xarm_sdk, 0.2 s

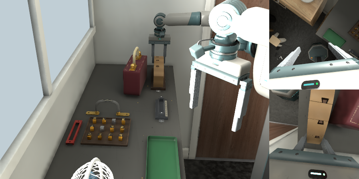R -25 -826 84, 0 0 -100, 73 -68 0, 56. L 587 30 377, 0 0 -100, 0 -100 0, 128. Base. Camera 1169 416 812, -55 -68 -48, -78 63 0
right.set_servo_cartesian([-24.8, -826.1, 83.5, -180.0, 0.2, 47.2])
right.set_gripper_position(375)
left.set_servo_cartesian([587.4, 30.2, 377.1, -179.9, 0.1, 0.0])
left.set_gripper_position(850)
base.move(0.0, 0.0, 0.0)

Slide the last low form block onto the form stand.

right.set_servo_cartesian([-24.6, -825.9, 88.5, -179.9, 0.1, 47.1])
right.set_gripper_position(487)
left.set_servo_cartesian([587.5, 29.9, 377.2, -179.9, 0.0, 0.0])
